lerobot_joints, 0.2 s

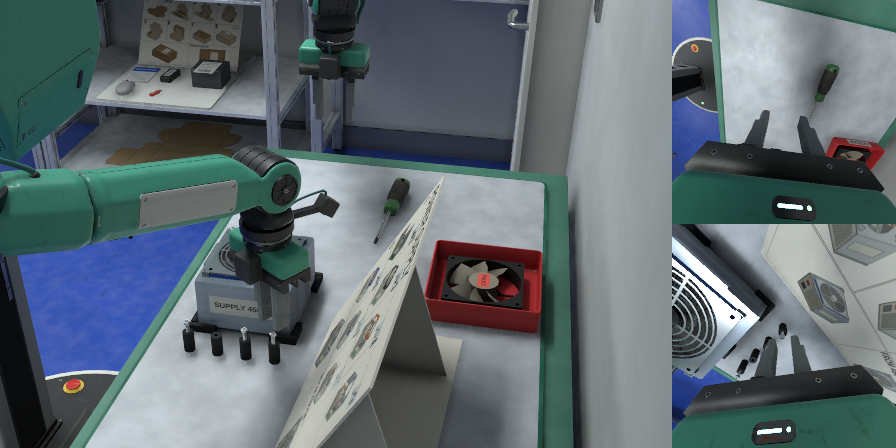R joints 87 50 -102 105 -96 77 0, 567 -257 91, 1 0 -100, 83 -56 1, 21. L joints 94 44 -93 109 92 -88 -25, 553 185 198, 0 0 -100, 100 0 0, 42. Torso joints 681. Base. Camera 859 -1146 795, -19 84 -52, 98 22 0
{"right_j1.pos": 87.4, "right_j2.pos": 50.1, "right_j3.pos": -101.5, "right_j4.pos": 105.2, "right_j5.pos": -96.1, "right_j6.pos": 76.8, "right_j7.pos": 0.1, "right_grip.pos": 19, "left_j1.pos": 93.6, "left_j2.pos": 43.7, "left_j3.pos": -93.4, "left_j4.pos": 108.7, "left_j5.pos": 92.0, "left_j6.pos": -88.1, "left_j7.pos": -24.9, "left_grip.pos": 39, "t1.pos": 681.1, "forward.pos": 0.0, "left.pos": 0.0, "turn_left.pos": 0.0}

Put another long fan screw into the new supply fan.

{"right_j1.pos": 87.2, "right_j2.pos": 50.1, "right_j3.pos": -101.6, "right_j4.pos": 105.1, "right_j5.pos": -96.2, "right_j6.pos": 76.6, "right_j7.pos": 0.0, "right_grip.pos": 19, "left_j1.pos": 93.6, "left_j2.pos": 43.7, "left_j3.pos": -93.4, "left_j4.pos": 108.7, "left_j5.pos": 92.0, "left_j6.pos": -88.1, "left_j7.pos": -24.9, "left_grip.pos": 39, "t1.pos": 681.2, "forward.pos": 0.0, "left.pos": 0.1, "turn_left.pos": 0.0}
